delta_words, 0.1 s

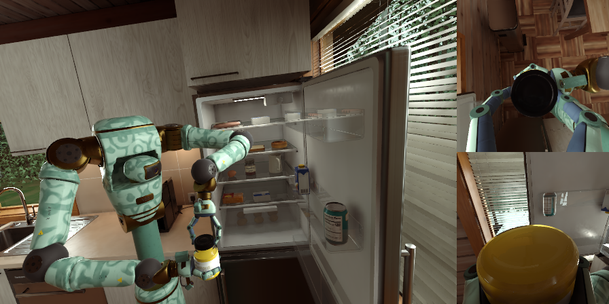R -72 372 467, 100 0 7, -7 0 100, 30, tips 0 -25 94, 0 16 95. L -95 310 466, -7 90 -43, -98 2 19, 43, tips 0 28 96, 0 -25 96. Camera 1661, -2 20 98, 99 12 0

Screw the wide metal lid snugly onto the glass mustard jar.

R up 1 away 1 tipaway 0 close 15t500525492i500464478 L right 2 down 1 near 1 tipnear 1 cw 27 close 15t500464484i500544470
